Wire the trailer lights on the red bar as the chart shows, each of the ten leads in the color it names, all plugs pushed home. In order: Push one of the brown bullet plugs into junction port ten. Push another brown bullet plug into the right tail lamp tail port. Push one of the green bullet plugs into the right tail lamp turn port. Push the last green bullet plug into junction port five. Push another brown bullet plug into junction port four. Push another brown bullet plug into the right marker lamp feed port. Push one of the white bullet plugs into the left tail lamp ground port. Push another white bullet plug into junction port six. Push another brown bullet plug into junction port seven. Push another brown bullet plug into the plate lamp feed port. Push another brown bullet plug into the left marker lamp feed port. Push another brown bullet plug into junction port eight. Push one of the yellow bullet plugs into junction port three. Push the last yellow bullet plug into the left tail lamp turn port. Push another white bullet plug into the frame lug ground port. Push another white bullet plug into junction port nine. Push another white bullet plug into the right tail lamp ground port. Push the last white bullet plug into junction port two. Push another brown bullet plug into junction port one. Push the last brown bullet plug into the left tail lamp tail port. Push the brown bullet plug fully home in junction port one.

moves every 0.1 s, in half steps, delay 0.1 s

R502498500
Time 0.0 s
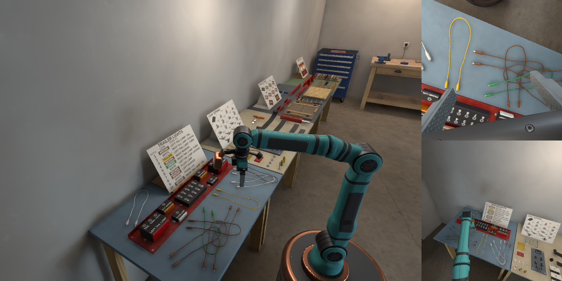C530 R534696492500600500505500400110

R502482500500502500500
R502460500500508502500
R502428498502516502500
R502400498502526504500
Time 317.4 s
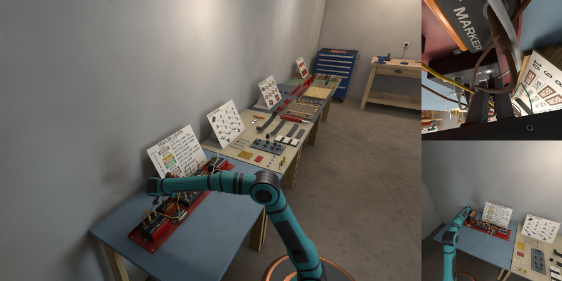C530 R448747523537570561415499553011

R502498499
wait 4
R504500499
R504502499
R504504499
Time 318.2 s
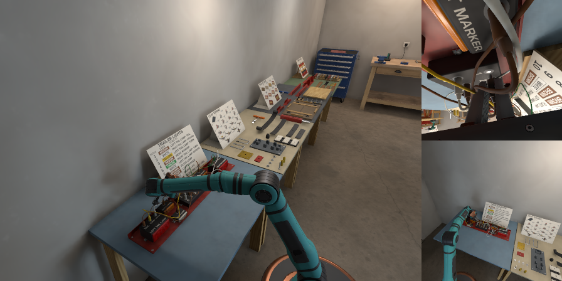C530 R448747523538570561415499553011

R503506497
R503510497
R503512497
R502516499
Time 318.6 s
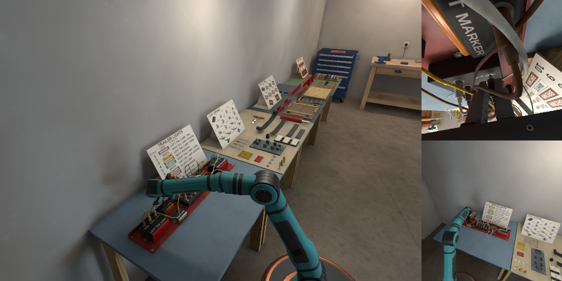C530 R448749523538570561415499553011

R502518499
R502520499
R502520499
hold
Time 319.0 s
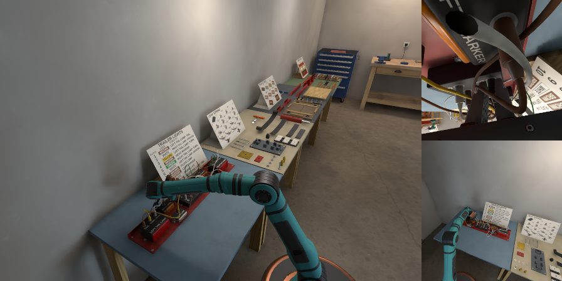C530 R448751523538569562415499553011

hold
R502504499
R502498499
R502496499
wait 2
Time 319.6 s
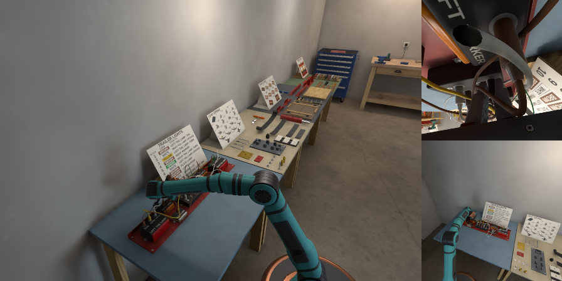C530 R448751523538570561415500553011

R501496497500500500511
hold
hold
hold
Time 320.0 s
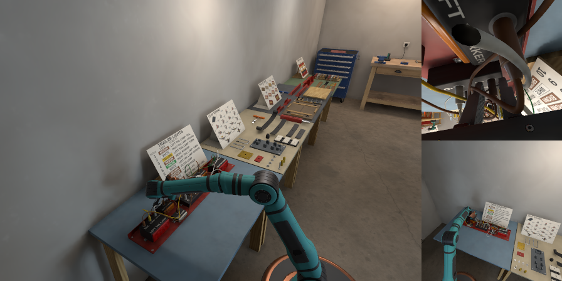C530 R448751523538570561415500553022

R501492497
R499484492
R496472487
R491460480
R488452476
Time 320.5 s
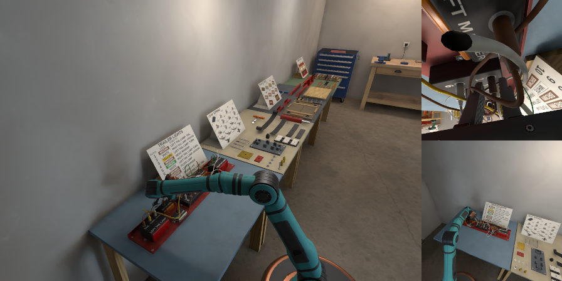C530 R448749522538570561415500553022

R485446473
R488450475
R491458480
R496472487
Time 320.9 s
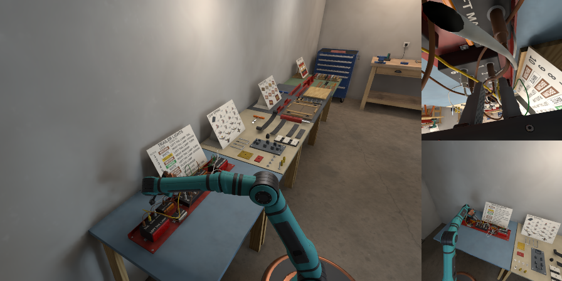C530 R445740518538570561415500553022

hold
hold
hold
R502482499494500506500
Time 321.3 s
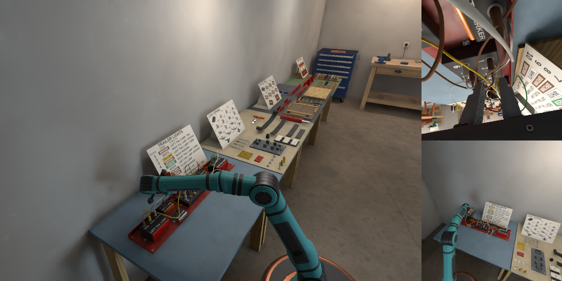C530 R444737517538570561415500553022

R501466497487500511500
R502440499474500517500
R501426498466500520500
R501416498463500523500
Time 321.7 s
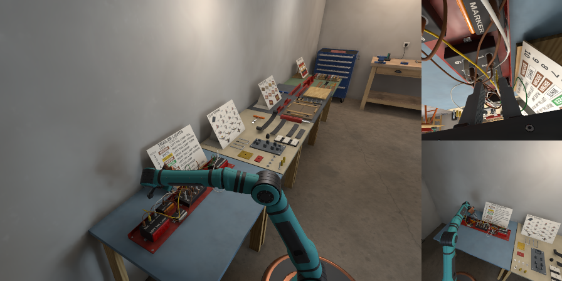C530 R444731517533578553415500553022

R501416496461500525500
R501420496462500523500
R504422497465496521500
R509420495471480510500
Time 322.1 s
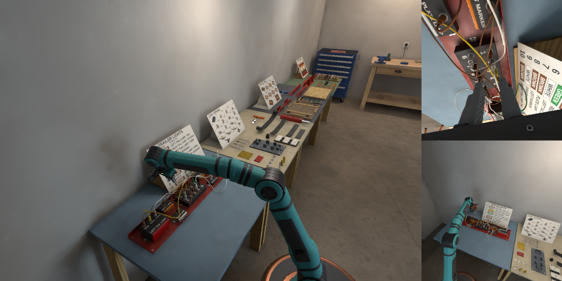C530 R444717516521592533415500553022

R521418488474462498500
R544428475474442491500
R567446464472428489500
R583464457472420492500
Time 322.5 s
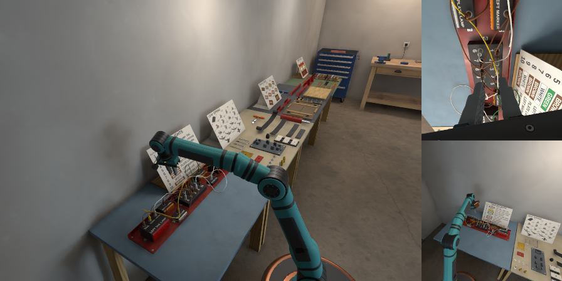C530 R449704514515597521405508530022

R587478455475418494507
R581488457477416494500
R579494456478414495513
R577494457479412495500
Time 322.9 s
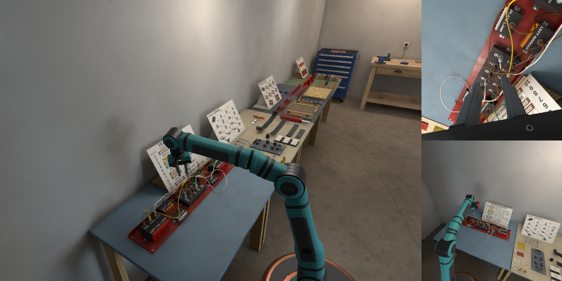C530 R463701507511599512403513478035

R578494460480412498506
R574494461484410499500
R574494462485410499507
R572494462486410499500
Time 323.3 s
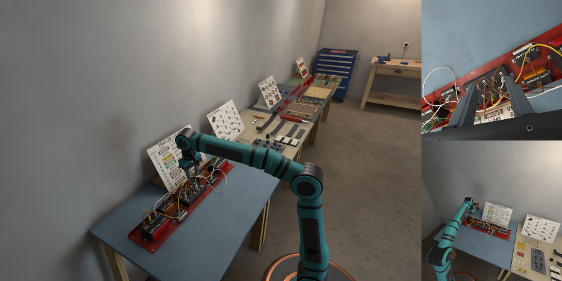C530 R476700500508600505430510429048

R571494463488410499506
R570494464489410498500
R571494462490410498507
R571494463488410496500
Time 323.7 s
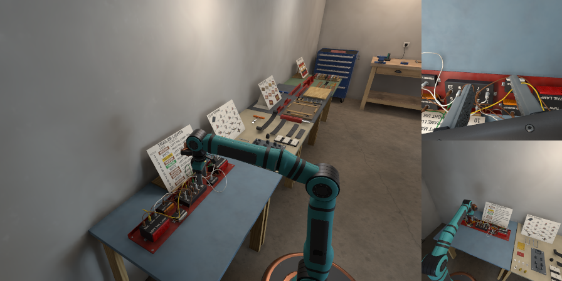C530 R489700493507600502479504402061

R573496463488410497506
R573496462486412496500
R573496460486412496507
R573494460484412498500
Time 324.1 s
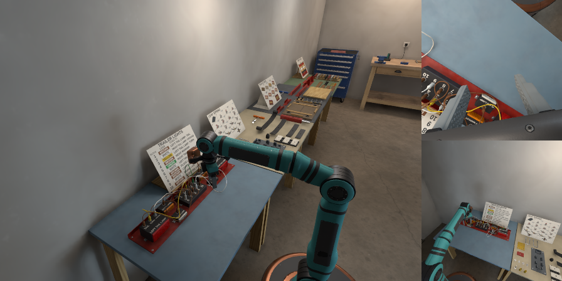C530 R502699487509600499534496406074

R575494460483412498506
R580494460480412496500
R582494459479414496500
R584494456477416498500
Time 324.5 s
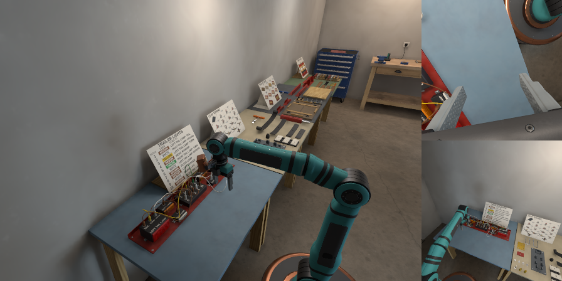C530 R515699480512599495578487439080

R586494457477420500500
R584494458478428500500
R577494461478440500500
R565496465480452500500
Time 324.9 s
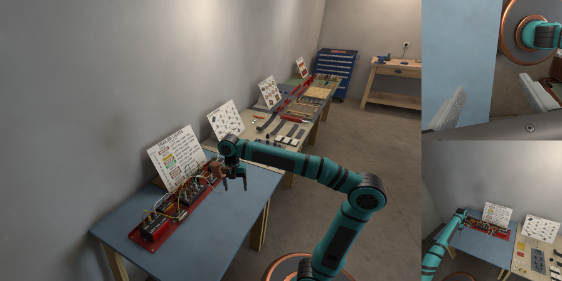C530 R530698472516598488597482484080

R553496471486464502500
R535496481492478501500
hold
hold
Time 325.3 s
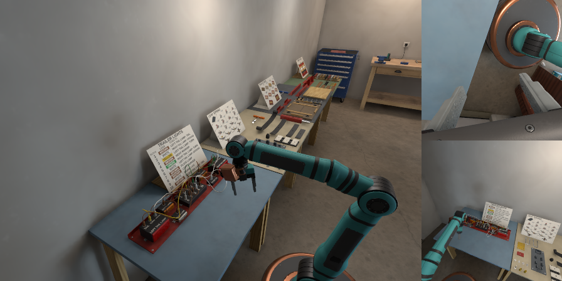C530 R538698468518597484598482506080

hold
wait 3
R503500501
hold
hold
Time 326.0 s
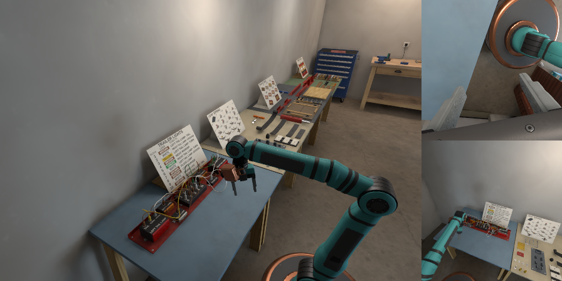C530 R538698468519597484598482506080

hold
hold
hold
hold
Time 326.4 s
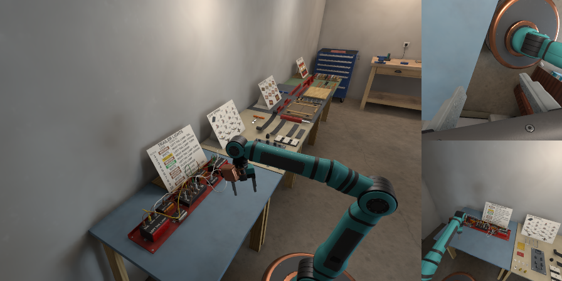C530 R538698468519597484598482506080

hold
hold
hold
hold
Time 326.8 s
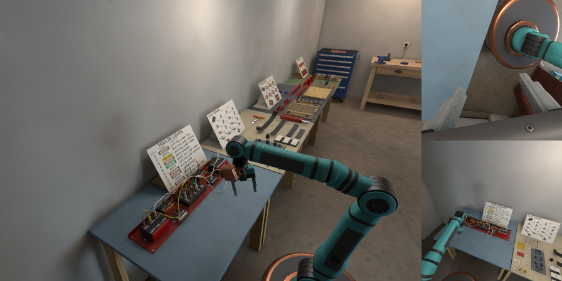C530 R538698468519597484598482506080

done
